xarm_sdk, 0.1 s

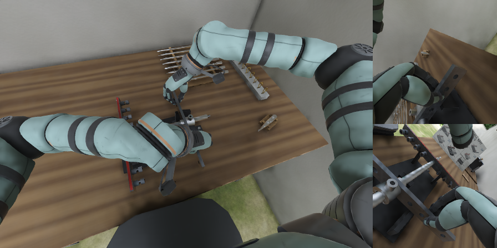R 495 -90 85, 0 -1 -100, -9 100 -1, 4, tips 14 29 105, 18 46 105, 5 46 105. L 324 -105 85, 26 1 -97, -9 100 -2, 4, tips 12 -32 104, 17 -49 105, 3 -49 106. Base. Camera 181 -23 472, 48 -17 -86, -25 -97 5
right.set_servo_cartesian([495.3, -89.7, 84.9, -179.5, -0.2, -175.1])
right.set_gripper_position(46)
right.move_thumb(13.8, 29.1, 105.1)
right.move_index(18.3, 45.9, 105.2)
right.move_middle(4.9, 46.2, 105.0)
left.set_servo_cartesian([324.1, -105.0, 85.2, -179.0, 14.8, -174.6])
left.set_gripper_position(45)
left.move_thumb(12.4, -31.9, 104.4)
left.move_index(16.8, -48.7, 105.4)
left.move_middle(3.4, -49.0, 106.3)
base.move(0.0, 0.0, 0.0)

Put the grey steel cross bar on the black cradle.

right.set_servo_cartesian([495.1, -89.0, 85.2, -179.4, -0.2, -175.1])
right.set_gripper_position(66)
right.move_thumb(14.3, 28.7, 104.5)
right.move_index(18.3, 48.3, 105.2)
right.move_middle(5.9, 48.7, 105.0)
left.set_servo_cartesian([323.9, -104.0, 84.7, -179.1, 14.8, -174.6])
left.set_gripper_position(64)
left.move_thumb(12.5, -30.5, 104.3)
left.move_index(16.7, -48.8, 105.0)
left.move_middle(3.5, -49.2, 105.9)
base.move(0.0, 0.1, 0.0)
